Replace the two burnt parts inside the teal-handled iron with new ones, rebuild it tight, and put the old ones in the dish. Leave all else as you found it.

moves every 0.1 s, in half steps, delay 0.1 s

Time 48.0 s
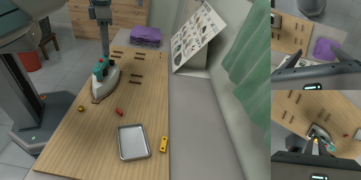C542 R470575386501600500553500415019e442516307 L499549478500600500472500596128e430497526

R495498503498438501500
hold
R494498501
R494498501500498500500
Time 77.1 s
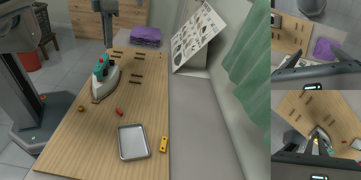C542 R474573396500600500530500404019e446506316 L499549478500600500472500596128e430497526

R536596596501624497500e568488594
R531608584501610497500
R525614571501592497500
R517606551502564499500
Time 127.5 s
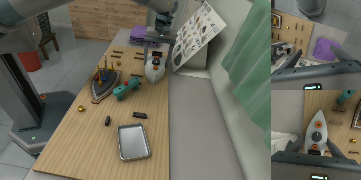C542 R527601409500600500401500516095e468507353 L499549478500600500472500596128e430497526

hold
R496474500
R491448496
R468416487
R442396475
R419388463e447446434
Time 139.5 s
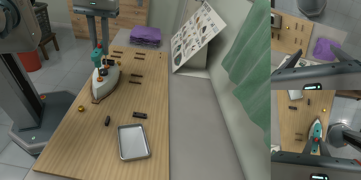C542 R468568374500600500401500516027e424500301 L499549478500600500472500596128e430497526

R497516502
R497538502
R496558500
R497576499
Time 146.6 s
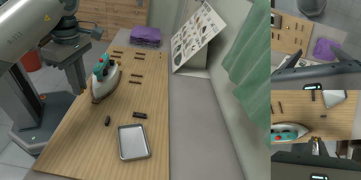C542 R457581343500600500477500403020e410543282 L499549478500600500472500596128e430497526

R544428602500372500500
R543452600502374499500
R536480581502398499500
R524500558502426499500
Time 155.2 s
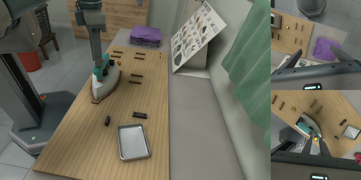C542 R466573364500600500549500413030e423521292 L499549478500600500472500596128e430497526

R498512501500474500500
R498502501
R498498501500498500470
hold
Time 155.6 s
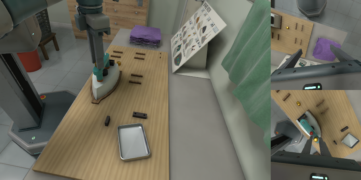C542 R467575364500600500559500419020e424522292 L499549478500600500472500596128e430497526

hold
hold
R497498502500508500500
R497498502500546500500e506506501
R497498502499592498500
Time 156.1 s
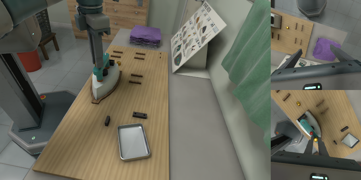C542 R467575364500600500557500418019e424522292 L499549478500600500472500596128e430497526

R497498502500628500500
R497498502500646500500
R497498502500652500500
R497498502500654500500e499492503
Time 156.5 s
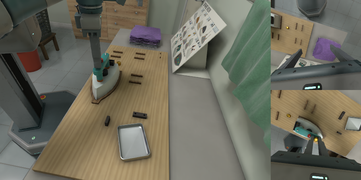C542 R467575364500600500495500400019e423521292 L499549478500600500472500596128e430497526

R497498502500654500500
R497498502500654500500
R497498502500654500500
R497498502500654500500e499490503
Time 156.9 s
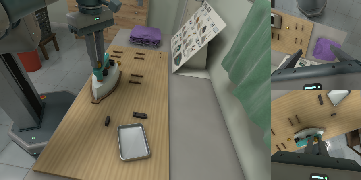C542 R466575364500600500423500436019e422520292 L499549478500600500472500596128e430497526

R497498502500654500500
R497498502500654500500
R497498502500654500500e500488504
R497498502500654500500
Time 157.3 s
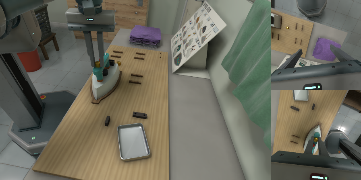C542 R466575363500600500401500515019e422518292 L499549478500600500472500596128e430497526

R498498501500654500500
R498498501500654500500e498486504
R498498501500654500500
R498498501500654500500
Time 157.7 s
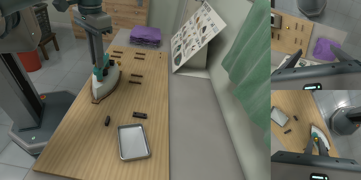C542 R466575364500600500444500583019e421516292 L499549478500600500472500596128e430497526

R498498501500654500500e498486504
R498498501500654500500
R498498501500654500500
R498498501500654500500
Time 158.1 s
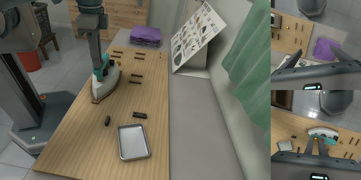C542 R466575364500600500524500597019e420513293 L499549478500600500472500596128e430497526

R498498501500654500500e494478506
R498498501500654500500
R498498501500654500500e494480506
R498498501500646500500
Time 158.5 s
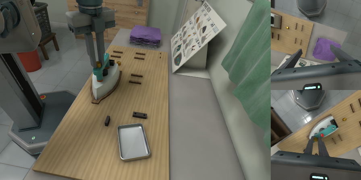C542 R466575364500600500588500547019e419510294 L499549478500600500472500596128e430497526

R498498501499608498500
R498498501499564498500
hold
hold
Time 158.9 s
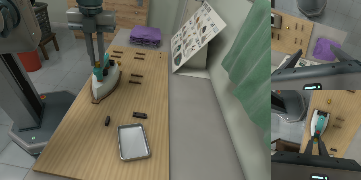C542 R466575364500600500600500492019e417507294 L499549478500600500472500596128e430497526

hold
hold
R498498501500500500510
hold
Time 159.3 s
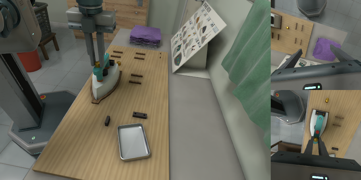C542 R467575364500600500600500490029e417507294 L499549478500600500472500596128e430497526

hold
hold
R496490500499490498500
R497480502499476498500
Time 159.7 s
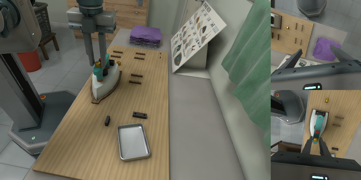C542 R467575364500600500600500491029e417507294 L499549478500600500472500596128e430497526

R497474502500446500500e506504501
R498480501500410500500e511514498
R498488501500380500500e514524496
R497494499500364500500
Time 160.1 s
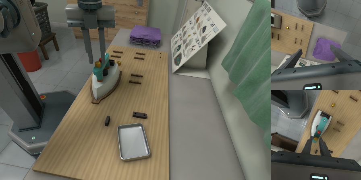C542 R466572364500600500595500530029e418509294 L499549478500600500472500596128e430497526

R498498501500358500500
R497498502500356500500
R497498502500354500500e513520499
R497498502500354500500
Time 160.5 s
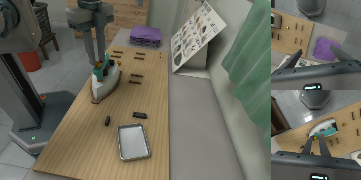C542 R466572364500600500547500588029e419512293 L499549478500600500472500596128e430497526

R498498501500354500500
R498498501500354500500
R498498501500354500500e510514501
R498498501500354500500
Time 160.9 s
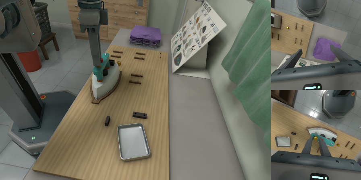C542 R466572364500600500461500592029e421514293 L499549478500600500472500596128e430497526

R498498501499354498500
R497498499500354500500e509516499
R497496502500354500500
R497498502500354500500
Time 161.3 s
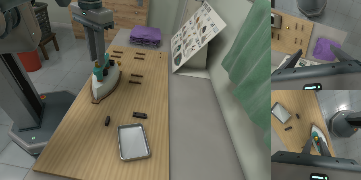C542 R466572364500600500411500546029e422517293 L499549478500600500472500596128e430497526

R498498501500354500500
R498498501499354498500e509514499
R497498499500354500500
R497498502500354500500
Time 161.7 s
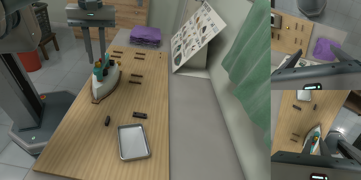C542 R467572364500600500409500459029e423518292 L499549478500600500472500596128e430497526

R497498502500354500500
R497498502500354500500e507512500
R497498502500354500500
R498498501500354500500
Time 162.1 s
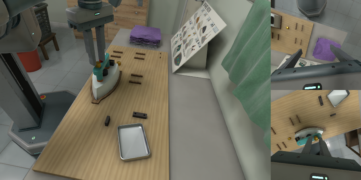C542 R466572364500600500465500406029e424520292 L499549478500600500472500596128e430497526

R498498501500354500500
R498496501500354500500
R497504502500370500500e506514499
R497514502500396500500
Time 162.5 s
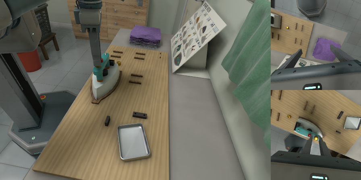C542 R467572364500600499532499405029e424521292 L499549478500600500472500596128e430497526

R497520502500430500500
R497516499
hold
hold
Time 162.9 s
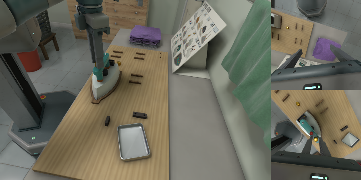C542 R466575364500600499559500419029e424523292 L499549478500600500472500596128e430497526

R498498501500500500470
hold
hold
hold
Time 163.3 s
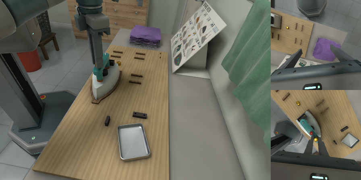C542 R466575364500600500559500419019e424523292 L499549478500600500472500596128e430497526

R498498501500524500500
R498498501500568500500
R498498501500612500500
R498498501500640500500e498494501
R498498501500650500500
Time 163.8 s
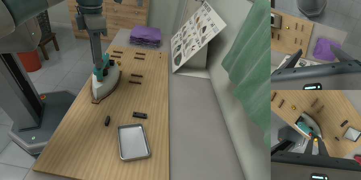C542 R466575364500600500526500403019e424522292 L499549478500600500472500596128e430497526

R498498501500652500500
R498498501499654498500e497492499
R498498501499654498500
R498498501499654498500
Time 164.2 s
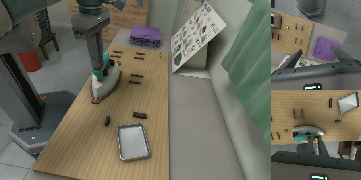C542 R466575364500600500438500422019e423521292 L499549478500600500472500596128e430497526

R498498501499654498500e499490503
R498498501499654498500
R498498501500654500500
R498498501500654500500e499492503
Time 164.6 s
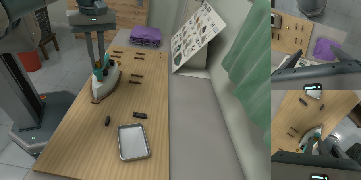C542 R466575364500600500401500483019e422519292 L499549478500600500472500596128e430497526

R498498501500654500500
R498498501500654500500
R498498501500654500500e498486504
R497498502500654500500
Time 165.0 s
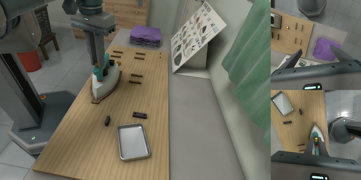C542 R466575364500600500421500562019e422518292 L499549478500600500472500596128e430497526

R497498502500654500500e498486504
R497498502500654500500
R497498502500654500500e500490504
R497498502500654500500
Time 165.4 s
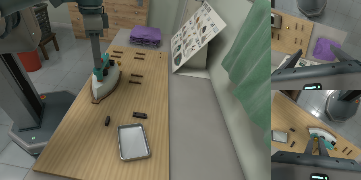C542 R466575364500600500493500600019e421516292 L499549478500600500472500596128e430497526

R497498502500654500500
R497498502500654500500
R497498502500654500500e497480507
R497498502500656500500
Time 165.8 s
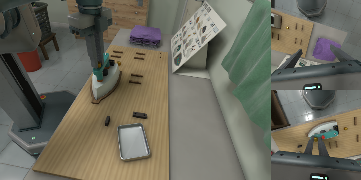C542 R466575364500600500569500572019e420513293 L499549478500600500472500596128e430497526

R497498502500656500500
R497498502500630500500e497482507
R497498502500584500500
hold
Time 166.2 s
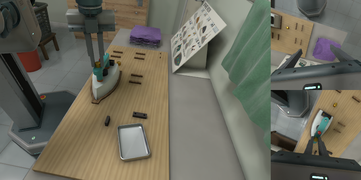C542 R466575364500600500600500502019e419510293 L499549478500600500472500596128e430497526

hold
R498498501500504500500
hold
hold
